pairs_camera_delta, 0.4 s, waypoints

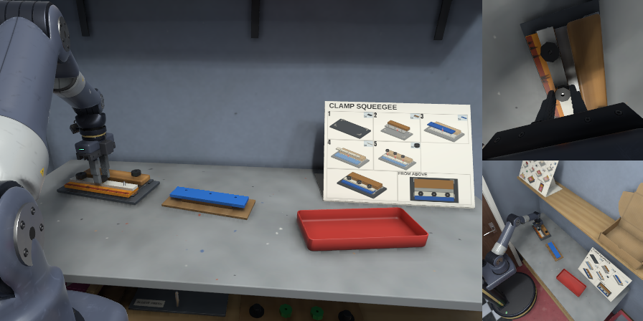R -416 47 930, 0 92 38, 23 -37 90, 29. Base. Camera 458, 1 -92 -38

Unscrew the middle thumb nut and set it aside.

position x=+0 y=+3 z=+1 rotation rx=-0.1 ry=-49.3 rz=-20.3 grip=-4 | base forward=+0 left=+0 turn_left=+0.0
